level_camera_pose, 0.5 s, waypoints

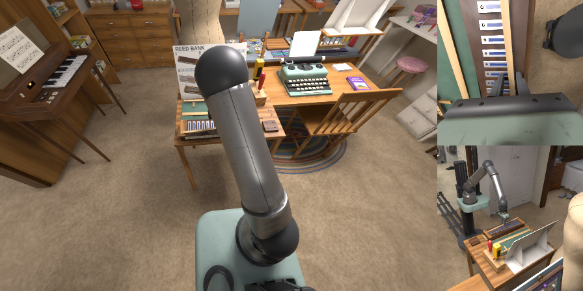R -6 627 556, -1 100 5, 17 5 -98, 26. Camera 1451, 0 82 57, 100 0 0
R498657389499600505517505402026

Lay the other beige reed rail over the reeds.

R494656434498598521508521403026
